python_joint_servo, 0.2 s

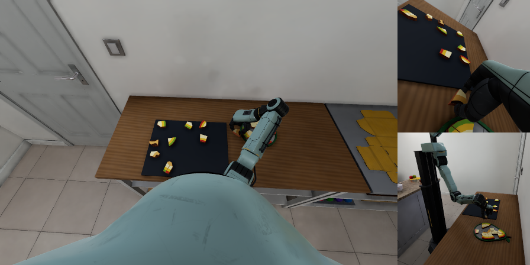R joints 31 32 79 40 -110 -81, 608 -179 910, -1 1 -100, 44 90 1, 18, tips 20 30 148, 21 79 150, 8 54 76, -13 51 68. Torso joints 665. Base. Camera 101 5 1632, 55 4 -83, 7 -100 0
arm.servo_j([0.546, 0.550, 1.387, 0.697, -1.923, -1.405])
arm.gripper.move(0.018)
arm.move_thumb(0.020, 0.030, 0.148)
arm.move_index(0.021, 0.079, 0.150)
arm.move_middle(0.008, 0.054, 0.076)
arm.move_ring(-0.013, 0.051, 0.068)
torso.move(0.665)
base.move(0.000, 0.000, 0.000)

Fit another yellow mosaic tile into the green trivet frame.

arm.servo_j([0.602, 0.652, 1.206, 0.677, -1.865, -1.483])
arm.gripper.move(0.003)
arm.move_thumb(0.021, 0.042, 0.146)
arm.move_index(0.022, 0.068, 0.147)
arm.move_middle(0.009, 0.053, 0.077)
